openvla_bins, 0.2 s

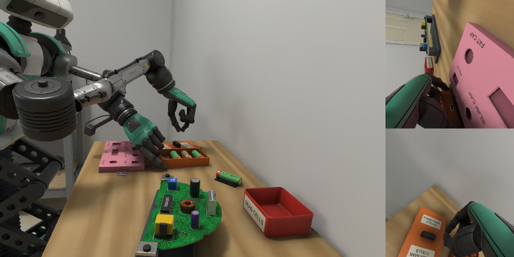R -38 1 834, -6 97 22, 94 -2 35, 0, tips 16 41 121, 17 55 122, 7 44 71, -10 40 63, -21 39 57. L -92 87 725, 58 71 40, -34 -23 91, 57, tips 15 4 125, 15 -90 126, 6 -45 63, -10 -43 56, -22 -41 51. Base. Camera 1071, 6 -97 -23

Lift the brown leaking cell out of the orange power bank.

136 133 98 128 129 128 27 127 122 130 127 133 130 128 128 130 128 128 129 128 128 129 128 128 128 128 128 128 110 128 128 128 128 128 128 128 128 128 128 128 128 128 128 128 128 128 128
